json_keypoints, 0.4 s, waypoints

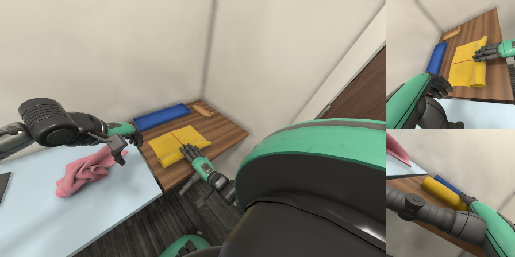R 340 -288 768, 55 0 -84, 83 -10 55, 96, tips 122 1 31, 27 145 95, 4 153 102, -17 146 95, -39 125 83. L 421 -95 958, -1 1 -100, -51 86 1, 60, tips 15 -9 124, 21 -84 126, 4 -84 125, -12 -84 122, -28 -87 109. Base. Head -41 37. Camera 119 -57 1303, 52 -53 -67, -65 -75 8
{"right": {"points": [273.8, -287.9, 867.8, 291.4, -282.3, 735.8, 387.9, -293.7, 799.2], "thumb": [121.9, 0.7, 31.3], "index": [26.8, 145.5, 94.6], "middle": [4.4, 153.2, 101.7], "ring": [-17.4, 146.5, 95.4], "little": [-39.1, 124.7, 83.3]}, "left": {"points": [421.6, -95.3, 1078.5, 400.3, -60.1, 958.8, 441.7, -129.1, 958.2], "thumb": [14.8, -9.0, 124.1], "index": [21.1, -84.5, 125.7], "middle": [4.2, -84.4, 125.2], "ring": [-12.2, -84.3, 122.0], "little": [-27.6, -86.8, 109.5]}, "base": [0.0, 0.0, 0.000], "head": [-0.719, 0.642]}

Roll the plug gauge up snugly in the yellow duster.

{"right": {"points": [335.1, -293.2, 865.4, 352.3, -286.9, 733.4, 449.0, -298.6, 796.4], "thumb": [122.4, 1.0, 31.7], "index": [26.8, 145.8, 93.9], "middle": [4.4, 152.5, 102.2], "ring": [-17.6, 144.8, 97.1], "little": [-39.2, 124.8, 83.5]}, "left": {"points": [422.3, -95.5, 1078.2, 400.8, -60.2, 958.6, 442.3, -129.4, 957.9], "thumb": [14.9, -8.8, 124.1], "index": [21.1, -84.7, 125.7], "middle": [4.3, -84.8, 125.2], "ring": [-12.2, -84.5, 122.0]}}
